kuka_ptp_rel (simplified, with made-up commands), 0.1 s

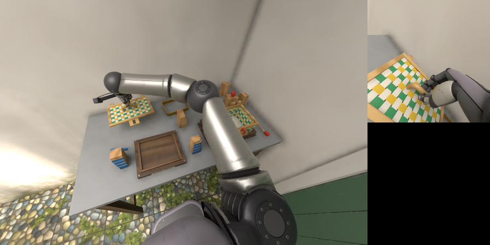R joints 107 14 75 69 -104 -67 65, 638 21 924, 0 1 -100, 100 -8 0, 8, tips 12 27 105, 20 46 106, 6 48 105, -9 34 50. Torso joints 669. Base. Head -26 51. Camera 120 -34 1336, 56 -27 -78, -43 -90 0

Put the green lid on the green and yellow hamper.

PTP_REL {A1 0.40, A2 -0.14, A3 0.10, A4 -0.28, A5 0.43, A6 -0.28, A7 -0.33}
GRIP(0.0)
